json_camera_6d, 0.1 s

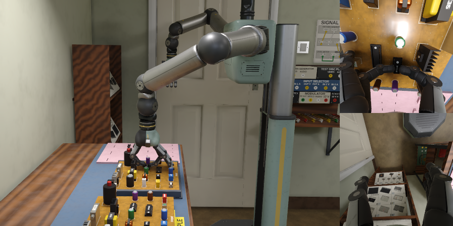R 9 -175 1998, -1 98 19, 0 19 -98, 126, tips 0 -75 145, 23 74 147, 0 74 147, -23 74 147. L -84 201 1271, -1 98 20, -100 -1 -1, 8, tips 0 15 128, 23 -92 137, 0 -11 130, -23 -92 137. Base. Camera 1237, 1 -98 -19
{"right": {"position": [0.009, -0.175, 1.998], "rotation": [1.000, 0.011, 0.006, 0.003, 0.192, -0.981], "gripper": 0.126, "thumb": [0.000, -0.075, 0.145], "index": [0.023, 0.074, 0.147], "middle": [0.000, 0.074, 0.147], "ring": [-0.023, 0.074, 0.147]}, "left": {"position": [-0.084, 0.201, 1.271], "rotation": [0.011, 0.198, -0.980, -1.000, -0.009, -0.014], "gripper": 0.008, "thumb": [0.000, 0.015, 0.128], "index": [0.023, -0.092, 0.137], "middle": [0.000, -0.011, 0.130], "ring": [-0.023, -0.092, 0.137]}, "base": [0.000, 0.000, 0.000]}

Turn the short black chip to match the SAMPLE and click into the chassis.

{"right": {"position": [0.009, -0.175, 1.998], "rotation": [1.000, 0.011, 0.006, 0.004, 0.191, -0.982], "gripper": 0.126, "thumb": [0.000, -0.075, 0.145], "index": [0.023, 0.074, 0.147], "middle": [0.000, 0.074, 0.147], "ring": [-0.023, 0.074, 0.147]}, "left": {"position": [-0.084, 0.207, 1.272], "rotation": [0.011, 0.198, -0.980, -1.000, -0.009, -0.013], "gripper": 0.000, "thumb": [0.000, 0.013, 0.127], "index": [0.023, -0.091, 0.137], "middle": [0.000, -0.008, 0.130], "ring": [-0.023, -0.091, 0.138]}, "base": [0.000, 0.000, 0.000]}
